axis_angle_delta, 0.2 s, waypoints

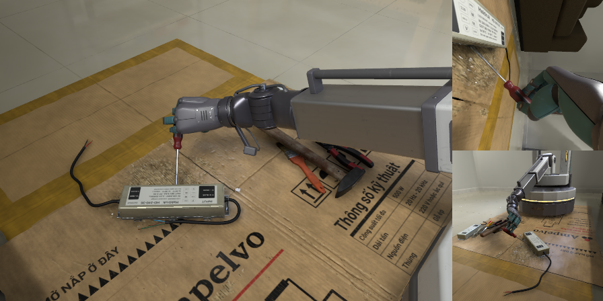R 855 41 129, 80 -15 -59, 34 91 23, 16, tips 19 32 123, 24 64 123, 4 60 121, -8 29 64, -17 31 57. Camera 325 434 655, 51 -53 -68, -72 -69 0

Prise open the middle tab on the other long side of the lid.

position: 0.6 -0.2 -0.9; rotation: 0.41 0.91 -0.02 4.3; gripper: 0.1; thumb: 0.5 4.6 -2.9; index: -0.5 -2.9 -1.0; middle: 0.1 -1.5 -0.8; ring: 0.0 0.0 -0.1; little: 0.1 0.0 0.1
